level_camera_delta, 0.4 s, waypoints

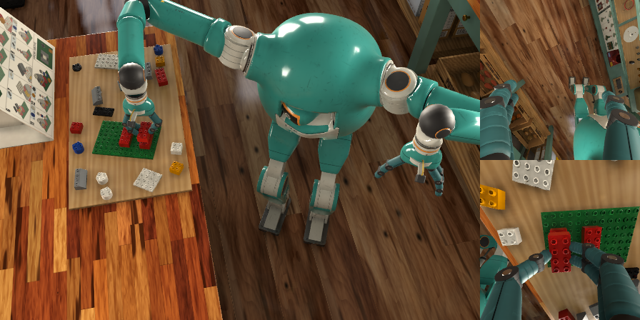R -310 1281 982, -3 100 0, -99 -3 13, 25, tips 0 -21 145, 12 21 146, -12 21 146. L 401 1125 696, 0 100 -1, -96 0 29, 126, tips 0 75 145, 12 -74 147, -12 -74 147. Base. Camera 2158, -1 83 56, 100 1 0

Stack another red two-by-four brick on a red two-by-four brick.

R500508501500500500486t500526488i500478492m500478492 L500500500 B500500500
